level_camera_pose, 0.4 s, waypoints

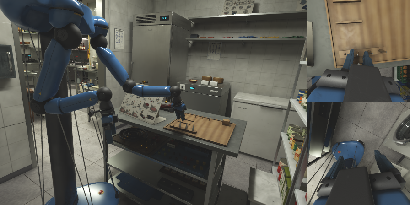R -196 420 834, 15 99 0, 6 -1 -100, 94. L 218 429 1189, 30 91 28, 69 0 -73, 30. Base. Camera 1383, 1 26 96, 100 -5 0
R451605458515599500506499400094 L555607547530591528569500427030 B500500500

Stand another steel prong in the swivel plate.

L555620548530591528568500427030
